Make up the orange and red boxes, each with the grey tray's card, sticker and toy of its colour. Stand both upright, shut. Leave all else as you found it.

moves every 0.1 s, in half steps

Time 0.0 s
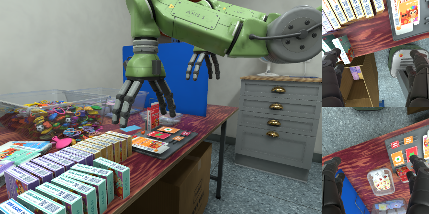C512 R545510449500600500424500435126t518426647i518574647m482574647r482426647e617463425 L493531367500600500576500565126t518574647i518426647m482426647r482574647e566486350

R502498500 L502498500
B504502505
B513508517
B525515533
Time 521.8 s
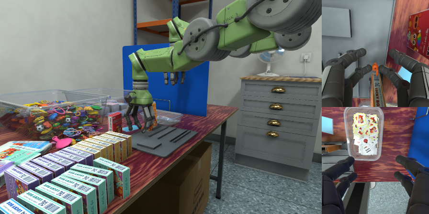C512 R519518489500600499552501585078t518453647i518547647m482547647r482453646e579479446 L483559432499600498412500548044t518535648i518474648m482486647r482514647e532485374

hold
Lt500504498i500498499m500503500r500497500
Lt500506499i500496500
Lt500506499i500496500
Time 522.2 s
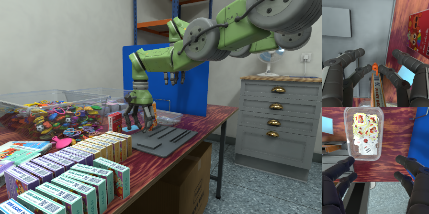C512 R519518489500600499552501585078t518453647i518547647m482547647r482453646e579479446 L483559432499600498412500548054t518541647i518471648m482486648r482514647e532485374

Lt500506499i500495500m500503500r500497500
Lt500504500i500496500
Li500496500r500497500
Li500495500m500504499r500496499
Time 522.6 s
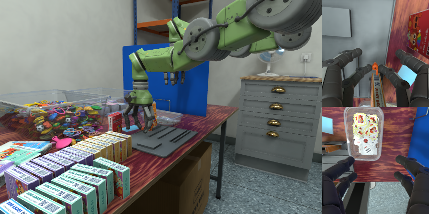C512 R519518489500600499552501585078t518453647i518547647m482547647r482453646e579479446 L483559432499600498412500548064t518546647i518466648m482487648r482513648e532485374

hold
hold
hold
L502492496
L504484494
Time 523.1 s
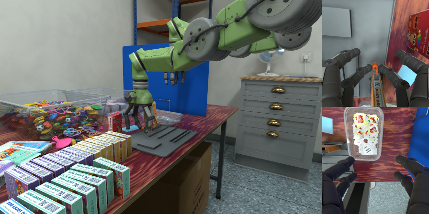C512 R519518489500600499552501585078t518453647i518547647m482547647r482453646e579479446 L483558432499600498412500548067t518546647i518463648m482487648r482513648e532485374

L508468490502498500500
L512452488504494498500
L516436486506492498500
L518428486506488498500
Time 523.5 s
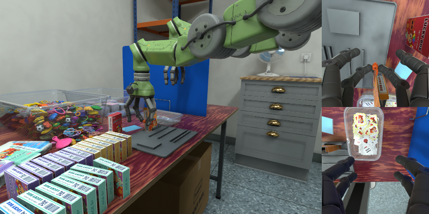C512 R519518489500600499552501585078t518453647i518547647m482547647r482453646e579479446 L485549430499600501411499545067t518546647i518463648m482487648r482513648e535483370

L522428491508480500500
L524434499512470504500
L528446505514458508500
L532452509516450512500
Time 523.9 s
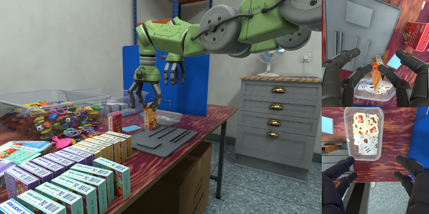C512 R519518489500600499552501585078t518453647i518547647m482547647r482453646e579479446 L490535430495599508403493524067t518546647i518463648m482487648r482513648e541480364

L534456513518446516500
L534460515520446516500e539508475
Re498500502 L530466515524448517500e537516473
L526472515528450519500
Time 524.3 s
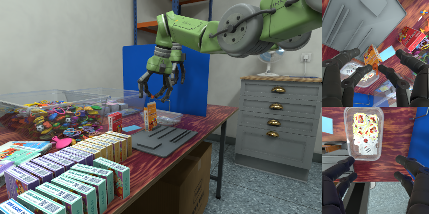C512 R519518489499600499552501585078t518453647i518547647m482547647r482453646e579479446 L496527433477596518403480484067t518546647i518463648m482487648r482513648e550482358

L522482515534456519500
L518490514540460519500
L516496514543464521500
L516498514545464523500
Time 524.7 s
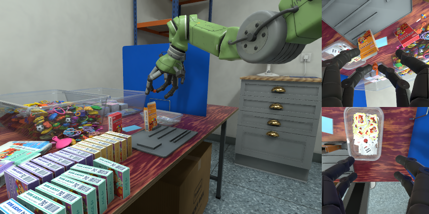C512 R519518489500600499552501585078t518453647i518547647m482547647r482453646e579479446 L499524437456584532417477449067t518546647i518463648m482487648r482513648e557488348

L514498516545464523500
L512500516545466523500
L506506518547470525500
L499514520547476529500
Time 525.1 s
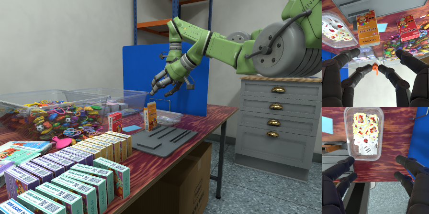C512 R519518489500600499552501585078t518453647i518547647m482547647r482453646e579479446 L500523441434562543437486424067t518546647i518463648m482487648r482513648e561494340

L489526522547482533500
L481536524545488537500
L479546521541494537500
L480550519535498535500
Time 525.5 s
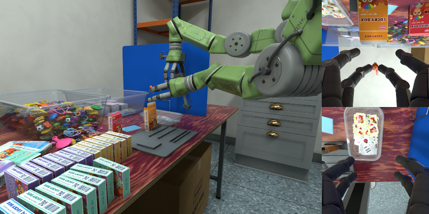C512 R519518489500600500552501585078t518453647i518547647m482547647r482453646e579479446 L497529447418528551447498415067t518546647i518463648m482487648r482513648e562503340

L484548514523500527500
L488542508512500516500
L492530502506500508500
L498516500
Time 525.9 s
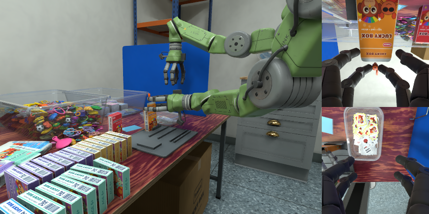C512 R519518489500600500552501585078t518453647i518547647m482547647r482453646e579479446 L494538449416510553447500415067t518546647i518463648m482487648r482513648e561509344

L500506498
hold
hold
hold
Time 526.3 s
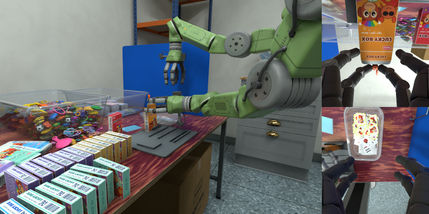C512 R519518489500600499552501585078t518453647i518547647m482547647r482453646e579479446 L494539449416510553447500415067t518546647i518463648m482487648r482513648e561509344

Li500498500m500503499r500497499
Li500501500m500501500r500499500
Lt500501500i500499500m500499500r500501500
Lt500502500i500498500m500498500r500502500
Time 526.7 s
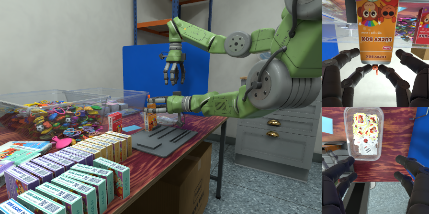C512 R519518489500600499552501585078t518453647i518547647m482547647r482453646e579479446 L494539449416510553447500415068t518546647i518462648m482486648r482514649e561509344

Lt500503500i500497500m500497500r500503500
Lt500504500i500496500m500497500r500503500
Lt500508500i500492500m500489499r500511499
Lt500513500i500488499m500480498r500520498
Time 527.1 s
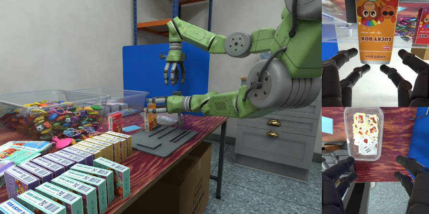C512 R519518489500600499552501585078t518453647i518547647m482547647r482453646e579479446 L494539449416510553447500415081t518553647i518456648m482480648r482520648e561509344

Lt500510500i500491499m500476499r500523499
Lt500504500i500496499m500477499r500523499
Lt500498499i500501499m500484499r500516499
Lt500496499
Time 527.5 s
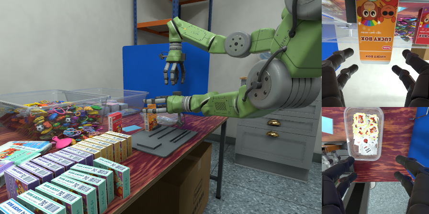C512 R519518489500600499552501585078t518453647i518547647m482547647r482453646e579479446 L494539449416510553447500415091t518558647i518451647m482455647r482545647e561509344

Lt500496500
Lt500496500m500498500r500502500
Lt500496500
Lt500495500
L502492498t500495500
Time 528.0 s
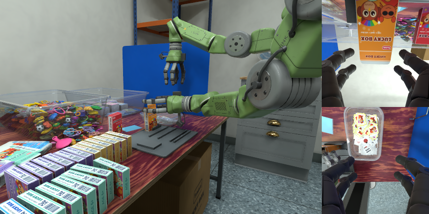C512 R519518489500600499552501585078t518453647i518547647m482547647r482453646e579479446 L494539449416510553447500415084t518552646i518452646m482452646r482548647e561509344

L502482496t500495500
L502466496498500498500
L502452496496500494500
L502448496496500492500
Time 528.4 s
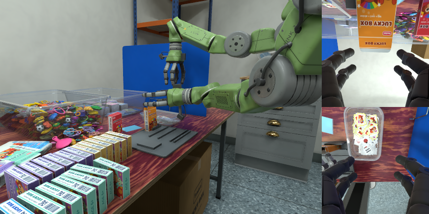C512 R519518489500600499552501585078t518453647i518547647m482547647r482453646e579479446 L494531449416514553447500415080t518548646i518452646m482452646r482548647e561507342

L504458496496500492500
L504474496496500496500
L502488498
hold
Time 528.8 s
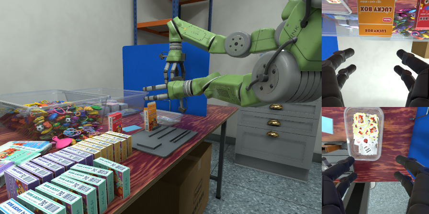C512 R519518489500600499552501585078t518453647i518547647m482547647r482453646e579479446 L494527448417517553447500416080t518548646i518452646m482452646r482548647e562505340

hold
R512506486504500506500t500501500i500499500m500499500r500501500 L498492500494498490500t500496500i500505500m500505500r500495500
R527518473508500512500e547534463 L492484502489498480500
R545532453513500520500 L486472506479498463500i500505500m500505500r500495500
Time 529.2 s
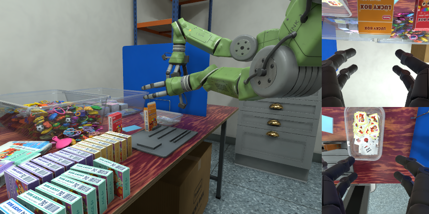C512 R522521486493600503552500586077t518454647i518546647m482546647r482454646e583483443 L493525449418529550448500415073t518545646i518456646m482456646r482544647e561503342

R556540437519500528500 L482466510469500451500t500497500i500503500m500503500r500497500
R550548425525500539500 L484468512463500443500t500493500i500513499m500513499r500487499
R530544421529502547500 L486472514464500437500t500498500i500501500m500501500r500499500
R508540420533502555500 L492490510462500435500
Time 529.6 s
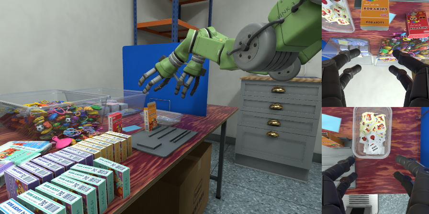C512 R530530471465591522553499585076t518454647i518546647m482546647r482454646e610500423 L490520451439570537448500415062t518540646i518462646m482462646r482538646e556491354

R490538420537500559500 L500506504462502435500
R476536419536500561500 L506520498462502437500
R466536417535500559500 L508526496462500437500
R454540417533500555500 L508530496462500439500
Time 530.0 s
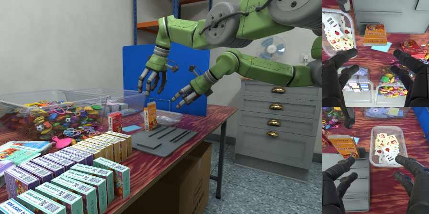C512 R524538455434561544554499584076t518454647i518546647m482546647r482454646e639505415 L492526450478597514448500415067t518542646i518458646m482458646r482542647e544477372

R442546419531498551500 L508528496465500443500
R430548428527496545500 L506522494473500455500
R427544444521496537500e468520519 L504512496483500470500e459478545
R441532465513496526500e442526503 L504504496492500486500e477500523
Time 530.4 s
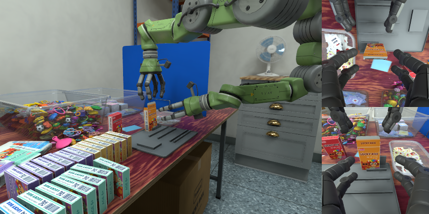C512 R509547443419531550553499585076t518454647i518546647m482546647r482454646e636510424 L493530450506600496447500415067t518542646i518458646m482458646r482542647e532466386

R458522483508498516500 L504500496498500496500
R480510496
hold
R500498500500500500500
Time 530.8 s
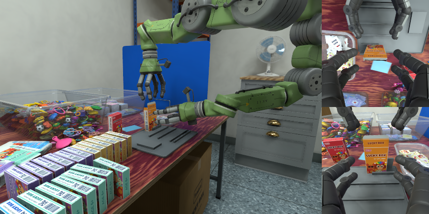C512 R505549441418526551552500585076t518454647i518546647m482546647r482454646e630512423 L494530449507600496447500415067t518542646i518458646m482458646r482542647e531466387

hold
hold
hold
R490504506r500501500
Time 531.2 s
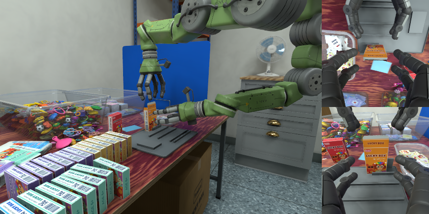C512 R505549442418526551552500585076t518454647i518546647m482546647r482454646e630512423 L494530449507600496447500415067t518542646i518458646m482458646r482542647e531466387

R478510513t500509499i500486499m500486499r500515499
R467514523t500502500i500498500m500498500r500502500 L500498498
R459516525t500507499i500489499m500489499r500511499
R461514523t500499500i500504500m500504500r500496500
